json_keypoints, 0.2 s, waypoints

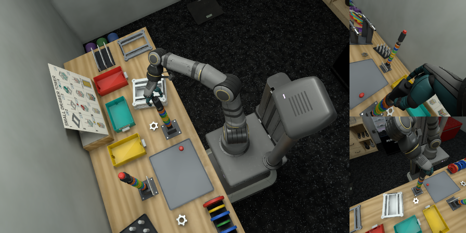R 328 -270 1157, -6 19 -98, 95 31 0, 35, tips 13 7 105, 13 71 106, 6 37 62. Base. Camera 290 330 2268, -1 -40 -92, -91 38 -16
{"arm": {"points": [335.7, -292.7, 1274.8, 302.2, -278.7, 1157.2, 354.0, -261.5, 1157.2], "thumb": [12.8, 6.9, 104.5], "index": [12.6, 71.4, 105.5], "middle": [5.6, 36.7, 62.0]}, "base": [0.0, 0.0, 0.000]}

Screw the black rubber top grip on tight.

{"arm": {"points": [335.7, -292.7, 1274.8, 304.8, -277.6, 1157.3, 351.4, -262.2, 1157.3], "thumb": [12.8, 12.4, 104.5], "index": [12.6, 66.4, 105.5], "middle": [5.6, 36.8, 61.9]}, "base": [0.2, 0.1, 0.000]}
